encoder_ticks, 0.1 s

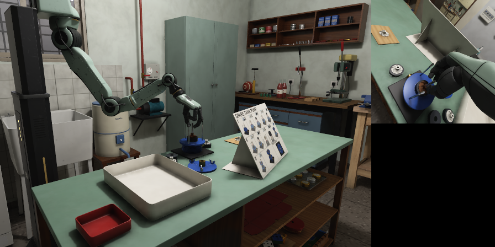R joints 44 26 94 -13 -86 18, 528 -472 161, 0 0 -100, 42 -91 0, 20, tips 20 37 148, 31 77 149, 8 76 149, -13 49 79. Torso joints 682. Base. Camera -359 -1410 457, 65 73 -22, 75 -67 0
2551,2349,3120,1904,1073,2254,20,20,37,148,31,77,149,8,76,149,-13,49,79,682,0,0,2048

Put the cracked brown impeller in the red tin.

2551,2341,3107,1904,1095,2259,16,20,41,147,31,75,149,8,74,149,-13,49,78,682,0,0,2048
